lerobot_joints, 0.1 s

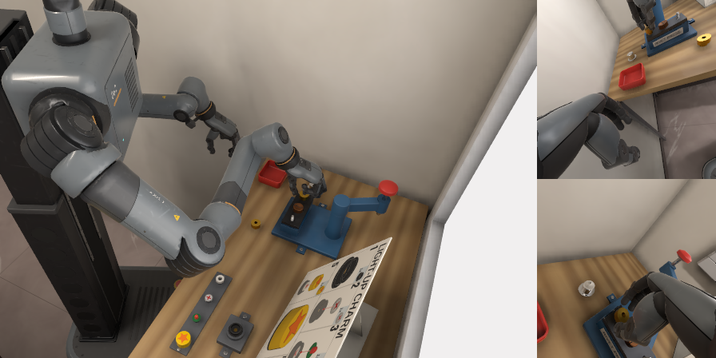R joints 45 26 -69 99 14 -81 82, 553 32 87, 0 1 -100, 100 -3 0, 31, tips 17 23 123, 26 71 124, 6 70 124, -13 40 66. L joints -42 12 -20 141 -7 -67 15, 314 236 44, -10 -1 -99, -99 -5 10, 40, tips 17 -18 123, 26 -75 124, 6 -75 125, -13 -40 67. Torso joints 727. Base. Camera 385 -759 932, 6 70 -71, 100 -2 6
{"right_j1.pos": 45.1, "right_j2.pos": 26.3, "right_j3.pos": -69.1, "right_j4.pos": 99.4, "right_j5.pos": 14.5, "right_j6.pos": -81.3, "right_j7.pos": 81.6, "right_grip.pos": 32, "right_thumb_x.pos": 16.9, "right_thumb_y.pos": 23.1, "right_thumb_z.pos": 123.3, "right_index_x.pos": 25.7, "right_index_y.pos": 70.9, "right_index_z.pos": 124.5, "right_middle_x.pos": 5.6, "right_middle_y.pos": 70.2, "right_middle_z.pos": 124.3, "right_ring_x.pos": -13.1, "right_ring_y.pos": 40.4, "right_ring_z.pos": 66.4, "left_j1.pos": -42.4, "left_j2.pos": 12.3, "left_j3.pos": -19.8, "left_j4.pos": 140.8, "left_j5.pos": -7.5, "left_j6.pos": -67.4, "left_j7.pos": 15.4, "left_grip.pos": 42, "left_thumb_x.pos": 16.6, "left_thumb_y.pos": -18.2, "left_thumb_z.pos": 123.4, "left_index_x.pos": 26.1, "left_index_y.pos": -75.3, "left_index_z.pos": 124.3, "left_middle_x.pos": 5.6, "left_middle_y.pos": -75.0, "left_middle_z.pos": 124.7, "left_ring_x.pos": -13.1, "left_ring_y.pos": -40.2, "left_ring_z.pos": 66.7, "t1.pos": 727.5, "forward.pos": 0.0, "left.pos": 0.0, "turn_left.pos": 0.0}

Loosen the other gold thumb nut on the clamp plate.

{"right_j1.pos": 45.2, "right_j2.pos": 13.5, "right_j3.pos": -66.2, "right_j4.pos": 87.7, "right_j5.pos": 10.3, "right_j6.pos": -100.6, "right_j7.pos": 102.9, "right_grip.pos": 33, "right_thumb_x.pos": 17.2, "right_thumb_y.pos": 22.5, "right_thumb_z.pos": 123.4, "right_index_x.pos": 25.8, "right_index_y.pos": 71.5, "right_index_z.pos": 124.5, "right_middle_x.pos": 5.6, "right_middle_y.pos": 70.0, "right_middle_z.pos": 124.4, "right_ring_x.pos": -13.2, "right_ring_y.pos": 40.4, "right_ring_z.pos": 66.5, "left_j1.pos": -42.4, "left_j2.pos": 12.4, "left_j3.pos": -19.7, "left_j4.pos": 140.7, "left_j5.pos": -7.4, "left_j6.pos": -67.3, "left_j7.pos": 15.4, "left_grip.pos": 42, "left_thumb_x.pos": 16.7, "left_thumb_y.pos": -18.1, "left_thumb_z.pos": 123.4, "left_index_x.pos": 25.9, "left_index_y.pos": -75.0, "left_index_z.pos": 124.3, "left_middle_x.pos": 5.6, "left_middle_y.pos": -75.0, "left_middle_z.pos": 124.8, "left_ring_x.pos": -13.2, "left_ring_y.pos": -40.4, "left_ring_z.pos": 65.9, "t1.pos": 727.8, "forward.pos": 0.0, "left.pos": 0.0, "turn_left.pos": 0.0}
